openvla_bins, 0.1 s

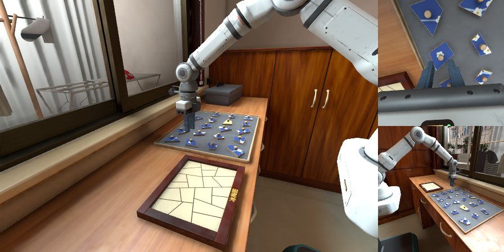R 3 7 754, 4 93 37, 56 -32 76, 26. Camera 369, -3 -93 -37

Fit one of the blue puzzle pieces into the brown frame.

128 130 129 128 128 128 61
